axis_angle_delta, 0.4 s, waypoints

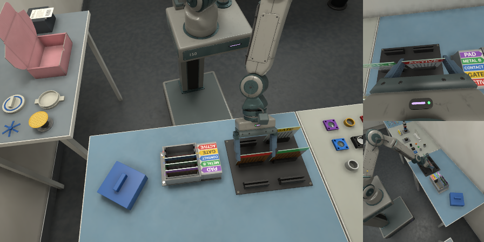R 698 0 93, 70 -9 -71, -13 -99 0, 101. Camera 889 -252 777, -48 7 -88, 23 97 -5

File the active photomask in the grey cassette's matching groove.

position: 0.0 0.0 3.7; gripper: 8.8
